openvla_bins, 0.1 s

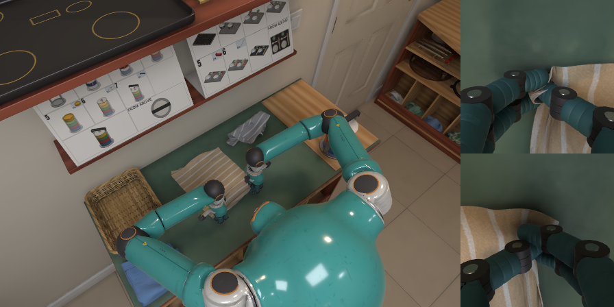R 97 144 1262, 3 56 83, 66 61 -44, 0, tips 0 -2 144, 12 -8 142, -12 4 146. L -48 253 1195, 3 55 83, -66 -61 43, 0, tips 0 8 144, 12 1 144, -12 -3 147. Base. Camera 1148, -3 -56 -83

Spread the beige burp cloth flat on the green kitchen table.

130 128 123 128 128 128 0 128 128 128 128 128 128 128 128 128 130 128 123 128 128 128 0 128 128 128 128 128 128 128 128 128 128 128 128
